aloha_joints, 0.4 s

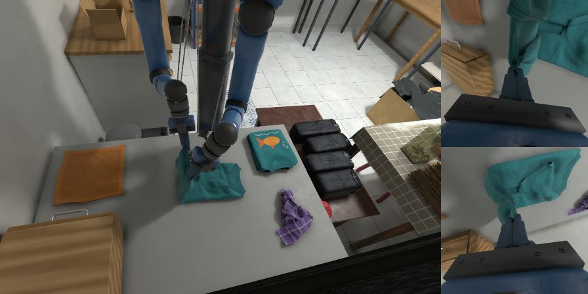R joints -48 5 119 -1 -96 17, 385 125 186, 32 35 -88, -54 83 13, 5. L joints 11 0 123 26 -101 29, 486 201 184, 40 -35 -84, -40 76 -51, 5. Torso joints 710. Base. Camera 819 399 900, -57 -17 -81, -42 90 10
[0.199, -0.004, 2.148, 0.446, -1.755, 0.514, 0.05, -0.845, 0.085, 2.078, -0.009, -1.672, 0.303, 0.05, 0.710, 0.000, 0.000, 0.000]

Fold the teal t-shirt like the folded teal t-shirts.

[0.114, 0.027, 2.111, 0.439, -1.737, 0.534, 0.00, -0.796, 0.054, 2.118, -0.013, -1.682, 0.310, 0.07, 0.710, -0.002, 0.003, 0.054]
